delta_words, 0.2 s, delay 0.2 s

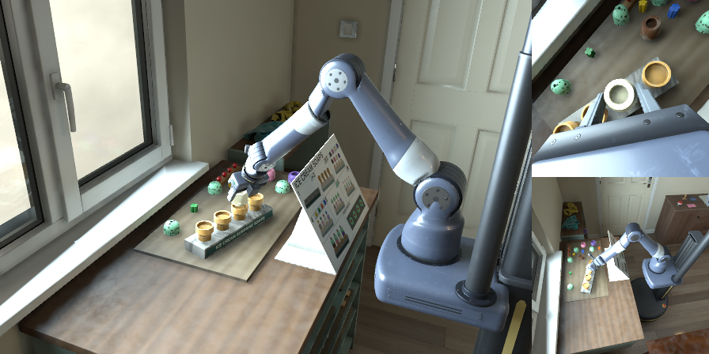R -68 767 1437, -31 82 48, 84 0 54, 55. Base. Camera 900, 1 44 90, 100 -2 0

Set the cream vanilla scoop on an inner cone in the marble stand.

R down 10 away 3 close 4 B500500500
